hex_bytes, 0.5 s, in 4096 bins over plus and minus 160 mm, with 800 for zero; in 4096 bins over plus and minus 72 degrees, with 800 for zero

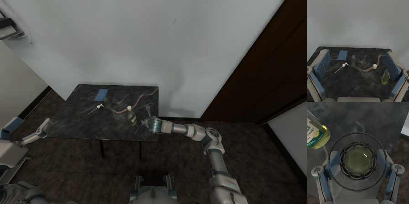R -39 678 372, -23 79 57, 93 0 38, 74. L -395 307 169, 5 7 100, 100 0 -5, 96. Base. Head -1 51. Camera 1500, 0 78 62, 100 0 0

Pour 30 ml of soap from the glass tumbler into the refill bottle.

8C9804701800800800552800800800800800800000800800800800800
